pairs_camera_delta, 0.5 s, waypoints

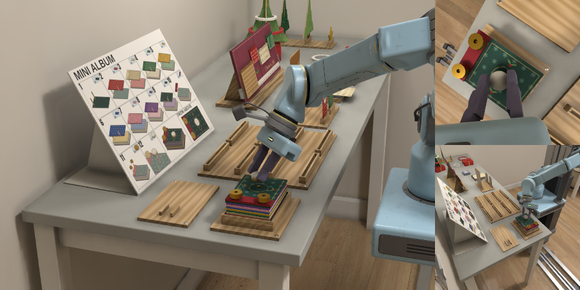R 76 49 1464, -50 86 8, -43 -33 84, 26. Camera 683, -2 -93 -38

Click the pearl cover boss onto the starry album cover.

position x=+1 y=+7 z=+3 rotation rx=+0.0 ry=-0.4 rz=+1.0 grip=-26
